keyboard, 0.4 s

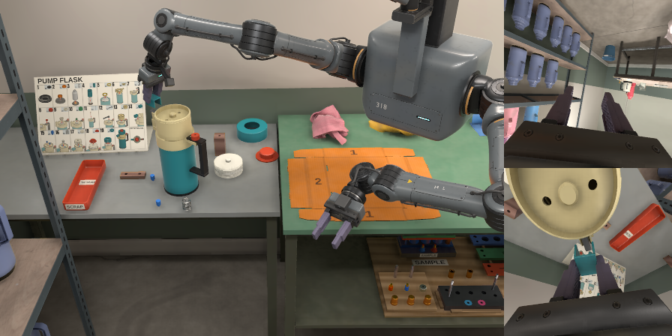R -353 810 1601, -25 94 23, -67 0 -74, 29. L 167 952 1050, -57 39 -72, 78 0 -62, 49. Base. Camera 1876, -2 57 82, 100 3 0

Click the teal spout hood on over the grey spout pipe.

R> a2 f9 s1 q3 x6
